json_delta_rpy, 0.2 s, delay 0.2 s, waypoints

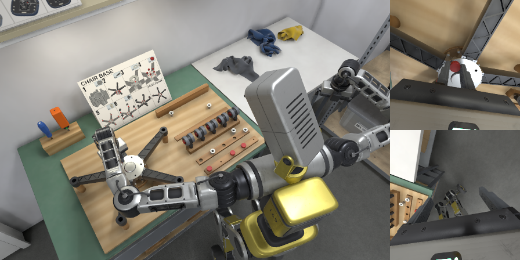R 300 -380 257, 0 0 -100, -57 -82 0, 110. L 395 558 118, 0 0 -100, 42 -91 0, 24. Base. Camera -231 401 1124, 55 -18 -81, -31 -95 -1

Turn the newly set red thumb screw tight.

{"right": {"position": {"x": 0.1, "y": 0.1, "z": -0.4}}, "left": {"position": {"x": 0.0, "y": 0.0, "z": -2.0}, "rotation": {"roll": 0.0, "pitch": 0.0, "yaw": -29.5}, "grip": 0.00}}
